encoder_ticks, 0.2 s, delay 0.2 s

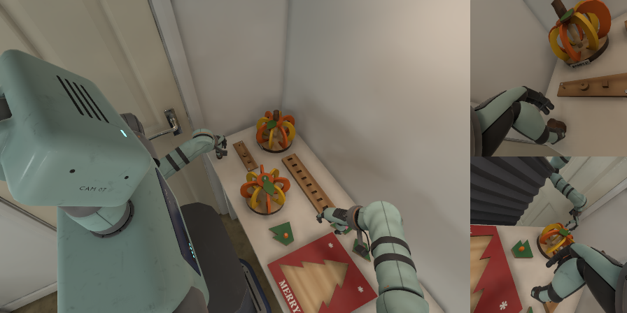R joints 66 33 -81 69 137 -69 -63, 445 -52 152, 0 0 -100, -42 91 0, 27, tips 13 12 104, 13 67 105, 6 37 62. L joints -21 13 13 116 18 -83 65, 277 439 72, 0 -1 -100, -64 -77 1, 36, tips 13 -15 105, 20 -64 106, 6 -64 105. Torso joints 415. Base. Camera 132 -233 936, 17 57 -80, 91 -41 -10
2800,2422,1128,2835,3602,1262,1330,27,13,12,104,13,67,105,6,37,62,1813,2191,2191,3370,2249,1109,2789,36,13,-15,105,20,-64,106,6,-64,105,415,0,0,2048

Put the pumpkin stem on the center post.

2800,2422,1128,2834,3602,1261,1330,27,13,12,104,13,67,105,6,37,61,1816,2200,2220,3323,2236,1140,2801,36,13,-15,105,20,-64,106,6,-64,105,415,0,0,2048
